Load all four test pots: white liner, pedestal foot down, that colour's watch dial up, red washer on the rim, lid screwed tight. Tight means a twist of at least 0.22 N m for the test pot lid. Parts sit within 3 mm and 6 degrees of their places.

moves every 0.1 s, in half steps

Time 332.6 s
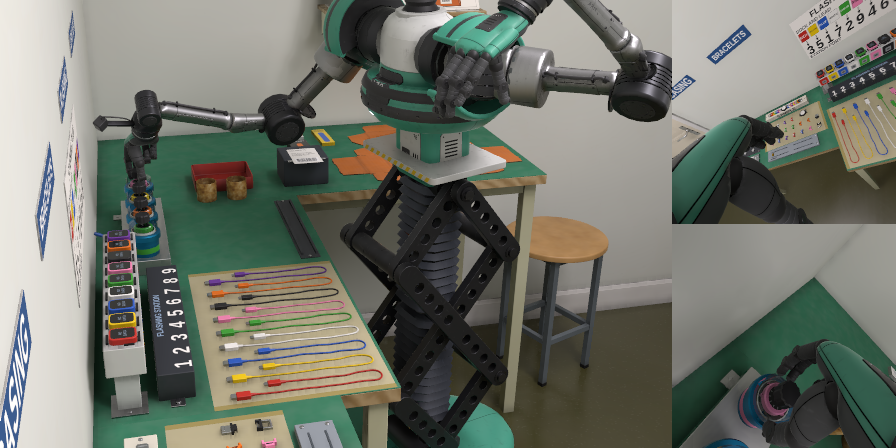C523 R387680745500600500458500591055t514510624i524580625m506580625r490542556l478541551e471650762 L554587575501600501588499548096t515512623i521394624m504394625r487393622l472396602e633591617

R502500500500414500500t500499500i500502500m500502500
R502500500500392500500t500497500i500504500m500504500
R502500500498386500500t499497500i500503500e542488607
R502500498498384500500t500498500m500502500r500499502l500499501
R502498498498384500500t500501500r500499504l500499504
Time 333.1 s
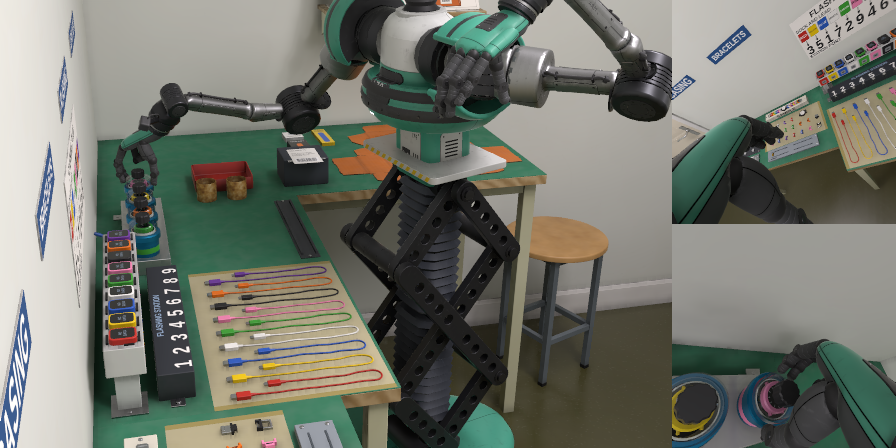C523 R387680745500600500403500525062t514507624i524584625m506584625r490542557l478541552e481649785 L554587575501600501588499548096t515512623i521394624m504394625r487393622l472396602e633591617

R502498498498386500500t501502500l500499503
R500498500498386500500t501502500l501499505
R500498502498386500500t501502500r500501504l501499504
R498498502496386500500l501499504
R498498502496386500500r500500502l500500502
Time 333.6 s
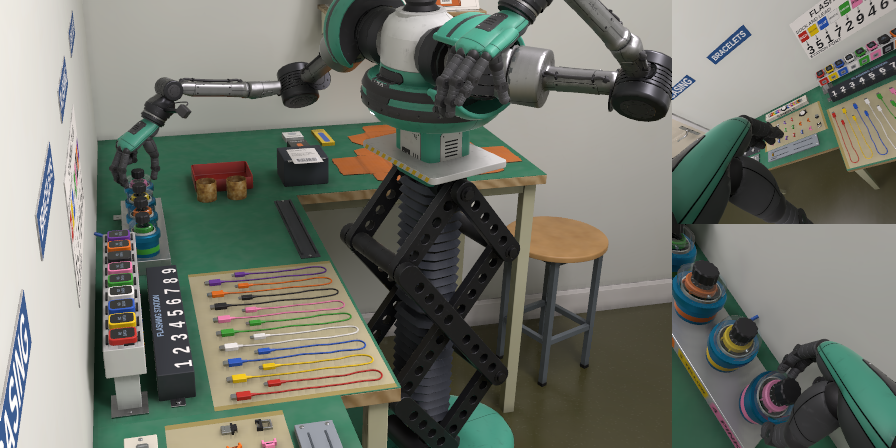C523 R388680745501600502421501439060t515509624i524584625m506584625r490541563l479539558e479637798 L554587575501600501588499548096t515512623i521394624m504394625r487393622l472396602e633591617

R498498500496386500500r500499502l500500501
R500498498496386500500i499499500
R500496498498394500500
R500496500498430500500
R500496500500472500500
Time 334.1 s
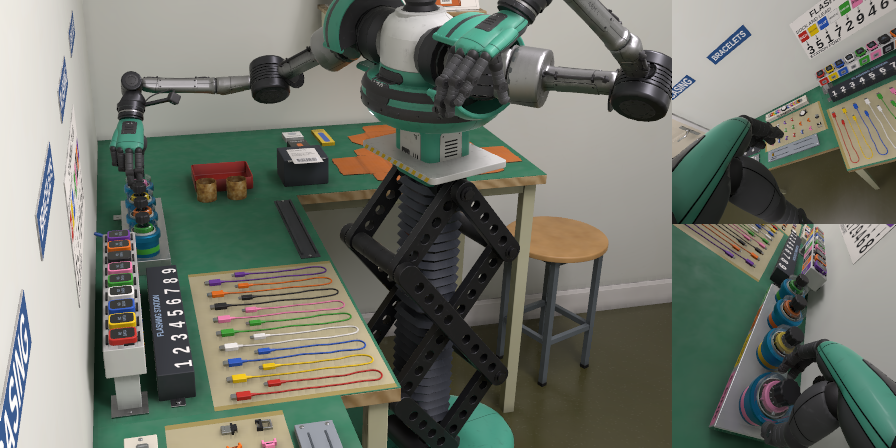C523 R387680745500600500509500400060t515509624i523584625m506584625r490540565l479539559e463631784 L554587575501600501588499548096t515512623i521394624m504394625r487393622l472396602e633591617

hold
hold
Rr500500501
Rt500503500i500497500m500497500
Rt500506500i500495500m500495500
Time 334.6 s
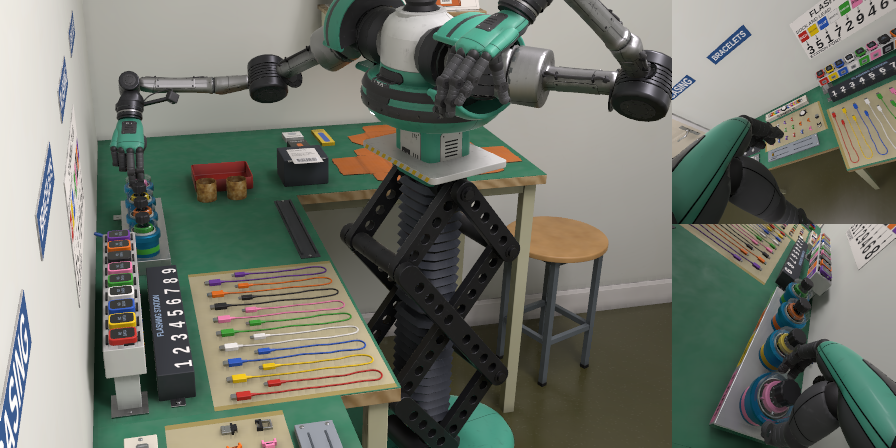C523 R387680745500600500511500401059t515510624i523584625m506584625r490540566l479539559e462630783 L554587575501600501588499548096t515512623i521394624m504394625r487393622l472396602e633591617

R500500500i500499500
Rt500505500m500501500
R500500502500508500500t500509499i500495500m500496499r500500499
R500502502500544500500t501520497i499489499m500490498r500500497l500500497
R500502500500586500500t502528494i499484498m500484496l501500497
